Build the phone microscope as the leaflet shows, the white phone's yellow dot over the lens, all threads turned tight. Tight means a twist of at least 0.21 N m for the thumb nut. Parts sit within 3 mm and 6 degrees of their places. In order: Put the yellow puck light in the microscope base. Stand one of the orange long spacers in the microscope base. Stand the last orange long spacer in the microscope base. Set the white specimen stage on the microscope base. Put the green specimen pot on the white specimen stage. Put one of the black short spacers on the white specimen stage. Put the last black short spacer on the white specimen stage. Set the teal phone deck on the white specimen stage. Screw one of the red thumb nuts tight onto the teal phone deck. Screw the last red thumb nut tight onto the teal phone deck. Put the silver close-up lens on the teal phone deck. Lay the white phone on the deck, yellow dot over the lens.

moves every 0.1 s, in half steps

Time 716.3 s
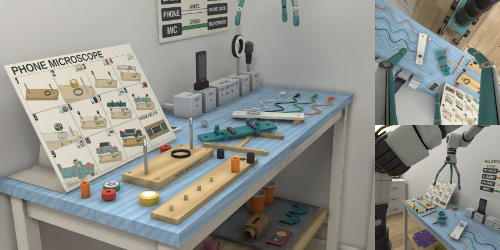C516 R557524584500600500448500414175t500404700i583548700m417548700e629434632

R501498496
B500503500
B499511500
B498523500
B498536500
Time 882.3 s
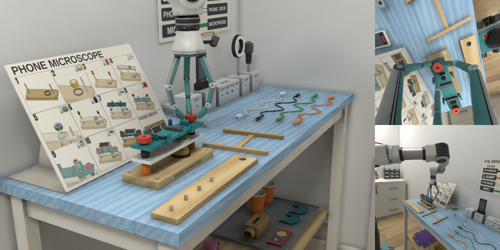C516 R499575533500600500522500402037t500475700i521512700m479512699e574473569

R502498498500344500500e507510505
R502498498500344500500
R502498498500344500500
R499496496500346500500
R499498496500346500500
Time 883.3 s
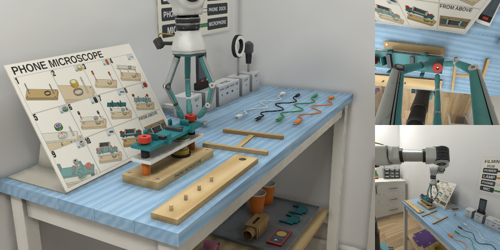C516 R499575533500600500576500565036t500475700i521512700m479512699e575477570

R502498498500344500500e505508503
R500498498500344502500t500499500
R499498496500346500500
R500498498500346500500
R502498498500346500500e502508502
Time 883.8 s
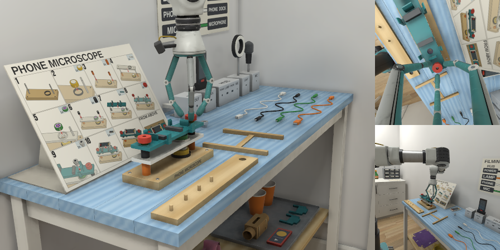C516 R498575533500600500483500599037t500475700i521512700m479512699e576479571

R502498498500344500500
R502498498500344500500
R501500496502344500500
R500502498502348500500e502508502
R500506498502364500500
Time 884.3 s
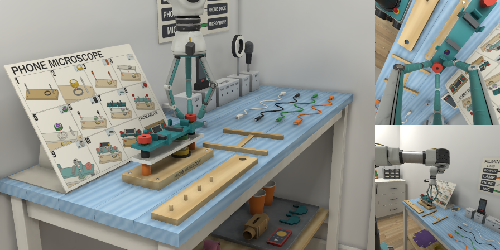C516 R499575533500600500407500537036t500475700i520512699m479512699e576480571

R500508498500386500500t500503499i498499500m502499500
R501508496500424500500t500506500i497497501m503498501
Rt500505500i498498501m503498501
Rt500499500i503500501m504498500
Rm505497500
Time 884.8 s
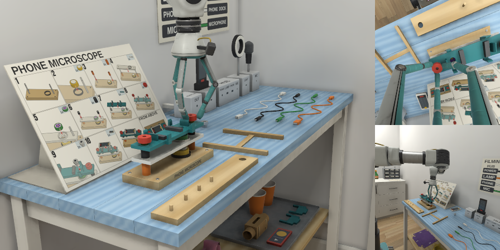C516 R498576533499600500401499486027t500478700i514511699m482510700e576481571

Rt500499500m505497500
Ri503499501m501500500
Rt500511497i489491497m513493495
Rt500522493i476484490m526485488
Rt500528489i467478483m535480481
Rm535480482
